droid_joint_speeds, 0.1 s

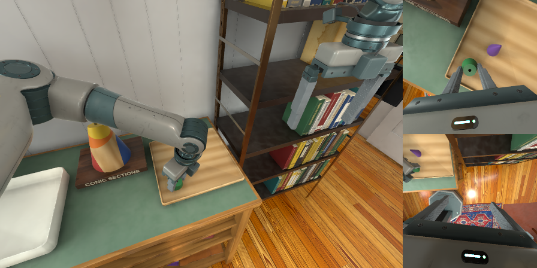R joints 121 63 -91 122 -64 105 -118, 466 -338 309, 0 -1 -100, 0 -100 1, 128. L joints 98 9 -111 112 82 -83 150, 534 19 24, 17 22 -96, 72 -69 -3, 46. Torso joints 623. Base. Camera 165 -14 576, 73 -10 -67, -14 -99 0

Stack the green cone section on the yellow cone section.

[0.00, 0.00, 0.00, 0.00, 0.00, 0.00, 0.00, 0.00, 0.08, 0.03, 0.07, 0.03, 0.10, -0.05, -0.03, 0.68, 0.000, 0.000, 0.000, 0.00]
